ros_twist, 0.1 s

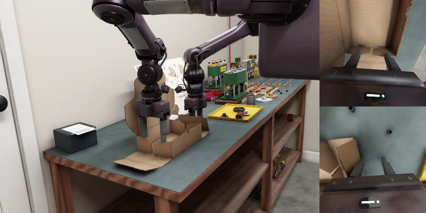R 511 -215 20, -1 -2 -100, 7 -100 2, 49. L 476 100 72, 1 1 -100, -100 -6 -1, 68. Base. Camera -139 782 397, 63 -74 -24, -77 -64 -6

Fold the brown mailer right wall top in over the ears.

right_twist: {linear: {x: -0.007, y: 0.038, z: 0.087}, angular: {x: 0.00, y: 0.00, z: 0.00}}
right_gripper: {position: 0.050}
left_twist: {linear: {x: 0.000, y: 0.000, z: 0.000}, angular: {x: 0.00, y: 0.00, z: 0.00}}
left_gripper: {position: 0.069}
cmd_vel: {linear: {x: 0.000, y: 0.000}, angular: {z: 0.00}}
